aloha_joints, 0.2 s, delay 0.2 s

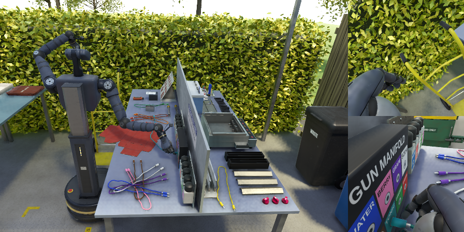R joints -26 20 119 70 -12 -57 85, -320 -755 58, -2 -59 -81, -100 4 0, 5, tips 10 34 123, 16 64 125, 6 45 63, -10 43 56, -22 42 51. L joints 129 33 -83 85 91 -99 52, 530 142 589, 0 0 -100, -100 0 0, 96, tips 15 12 123, 21 -106 124, 4 -106 125, -13 -107 122, -28 -104 102. Torso joints 761. Base. Camera -1732 -628 1081, 89 -7 -45, -6 -100 4
[2.256, 0.577, -1.445, 1.488, 1.592, -1.720, 0.915, 1.00, 0.015, 0.012, 0.123, 0.021, -0.106, 0.124, 0.004, -0.106, 0.125, -0.013, -0.107, 0.122, -0.028, -0.104, 0.102, -0.457, 0.354, 2.080, 1.223, -0.213, -0.987, 1.483, 0.05, 0.010, 0.034, 0.123, 0.016, 0.064, 0.125, 0.006, 0.045, 0.063, -0.010, 0.043, 0.056, -0.022, 0.042, 0.051, 0.761, 0.000, 0.000, 0.000]

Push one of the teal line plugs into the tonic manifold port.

[2.256, 0.580, -1.445, 1.490, 1.593, -1.720, 0.914, 1.00, 0.015, 0.012, 0.123, 0.021, -0.106, 0.124, 0.004, -0.106, 0.125, -0.013, -0.107, 0.122, -0.028, -0.104, 0.102, -0.458, 0.328, 2.087, 1.290, -0.184, -1.024, 1.452, 0.01, 0.009, 0.039, 0.122, 0.016, 0.063, 0.125, 0.006, 0.045, 0.063, -0.011, 0.043, 0.056, -0.021, 0.042, 0.050, 0.761, 0.000, 0.000, 0.000]
